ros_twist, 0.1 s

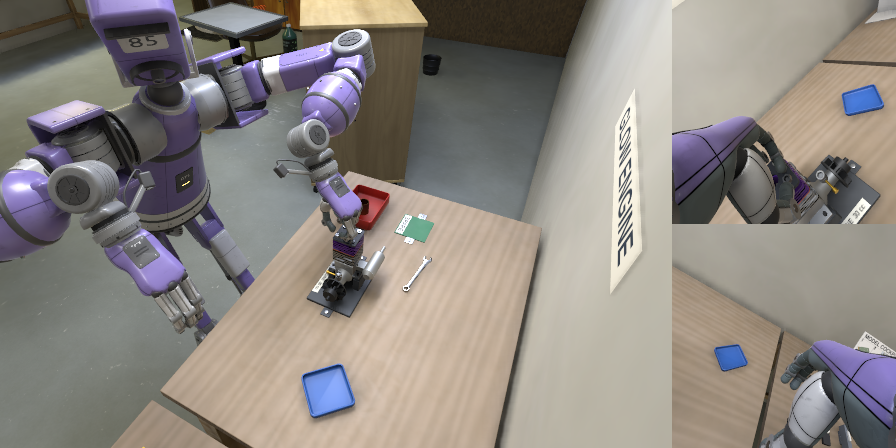R 428 -272 263, 0 0 -100, 100 -1 0, 69, tips 15 5 125, 21 89 125, 4 89 126, -12 89 122. L 477 91 165, -1 0 -100, -100 9 1, 7, tips 19 -30 107, 20 -59 108, 7 -45 63, -10 -43 56. Base. Camera 876 -426 796, -46 58 -68, 79 61 -1

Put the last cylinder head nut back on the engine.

right_twist: {linear: {x: 0.000, y: 0.000, z: 0.000}, angular: {x: 0.00, y: 0.00, z: 0.00}}
right_gripper: {position: 0.069}
right_thumb: {thumb_x: 0.000, thumb_y: 0.000, thumb_z: 0.000}
right_index: {index_x: 0.000, index_y: 0.000, index_z: 0.000}
right_middle: {middle_x: 0.000, middle_y: 0.000, middle_z: 0.000}
right_ring: {ring_x: 0.000, ring_y: 0.000, ring_z: 0.000}
left_twist: {linear: {x: 0.000, y: 0.000, z: 0.000}, angular: {x: -0.01, y: -0.04, z: 2.04}}
left_gripper: {position: 0.006}
left_thumb: {thumb_x: 0.000, thumb_y: 0.000, thumb_z: 0.000}
left_index: {index_x: -0.010, index_y: -0.008, index_z: -0.002}
left_middle: {middle_x: 0.000, middle_y: 0.005, middle_z: 0.030}
left_ring: {ring_x: 0.000, ring_y: 0.005, ring_z: 0.025}
cmd_vel: {linear: {x: 0.000, y: 0.000}, angular: {z: 0.00}}
